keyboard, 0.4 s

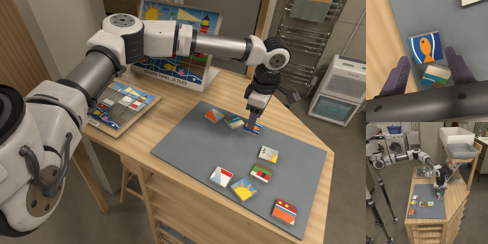R 223 490 517, 0 100 0, -53 0 -85, 54. Base. Camera 539, 0 69 72, 100 1 0

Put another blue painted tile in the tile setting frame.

> d1 f3
